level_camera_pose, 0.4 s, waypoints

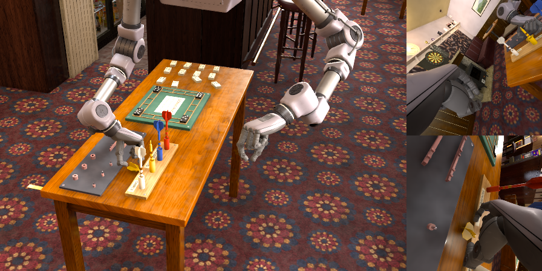R -217 920 1295, 24 81 -53, 73 21 65, 30, tips 15 15 109, 24 78 110, 5 44 74, -11 40 66, -27 38 59. L 149 727 1079, -22 90 -37, 93 31 21, 12, tips 15 -33 124, 22 -61 125, 5 -60 125, -11 -40 66, -27 -38 59. Base. Camera 940, 1 52 85, 100 -2 0
R446730574524581447573521565030t500500500i500500500m500500500r500500500l500500500 L537682520478590463593531521012t500500500i500500500m500500500r500500500l500500500 B500500500

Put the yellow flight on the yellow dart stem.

R446734574524581447573521565031t500499501 Li500501500
